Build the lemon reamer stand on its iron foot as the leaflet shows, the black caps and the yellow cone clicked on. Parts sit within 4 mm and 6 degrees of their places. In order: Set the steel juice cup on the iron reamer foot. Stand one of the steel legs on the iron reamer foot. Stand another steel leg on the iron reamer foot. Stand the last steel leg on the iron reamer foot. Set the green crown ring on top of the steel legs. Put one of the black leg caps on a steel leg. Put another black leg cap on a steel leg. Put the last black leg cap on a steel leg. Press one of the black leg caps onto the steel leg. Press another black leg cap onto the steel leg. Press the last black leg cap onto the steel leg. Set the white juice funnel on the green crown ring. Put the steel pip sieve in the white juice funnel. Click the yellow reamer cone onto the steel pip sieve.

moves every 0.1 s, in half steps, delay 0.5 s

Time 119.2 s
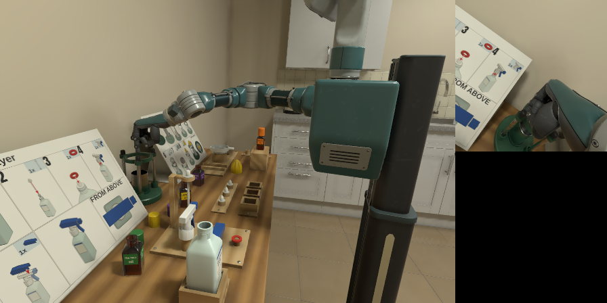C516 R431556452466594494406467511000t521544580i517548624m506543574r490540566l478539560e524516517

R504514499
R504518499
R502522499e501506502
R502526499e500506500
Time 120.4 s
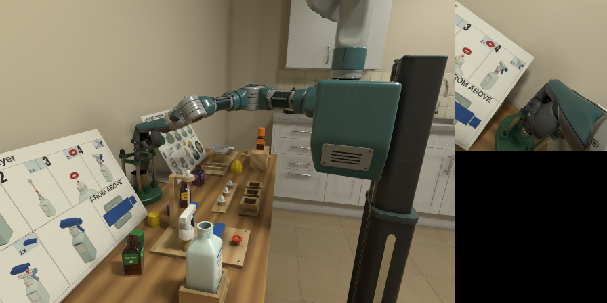C516 R432559451464593494407464510000t521544580i516553626m506543574r490540566l478539560e524518517

Ri500499499
R502494499500500497500i500499500
R502486499i500501500
R492476506
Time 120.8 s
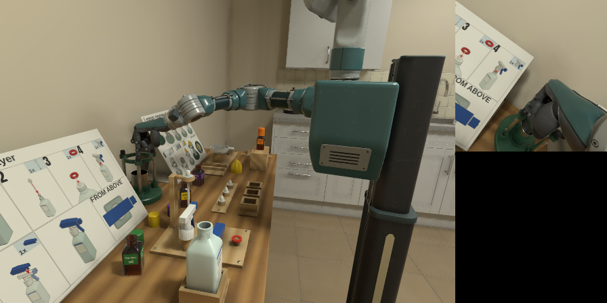C516 R431559452465593494407466510000t521544580i518545624m506543574r490540566l478539560e524517518

R478470518i499503501
R459474535500498500500
R442482549500496500500e497488497
R436496557501496502500e496492495
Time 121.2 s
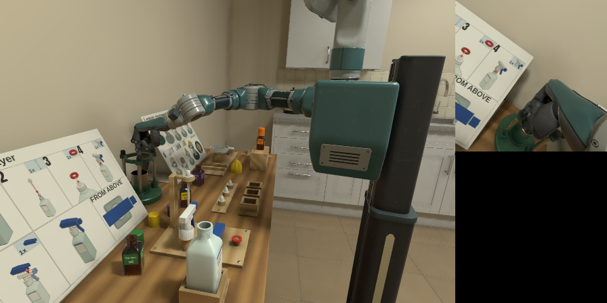C516 R431558452466594494406467510000t521544580i518545623m506543574r490540566l478539560e524517518

R437506556501496502500
R453516540
R470518524
R486514508
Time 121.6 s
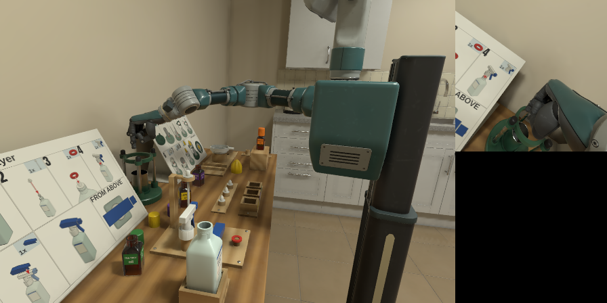C516 R425553457467594493406467509000t521544580i517548624m506543574r490540566l478539560e524515518

R497506503
hold
hold
hold
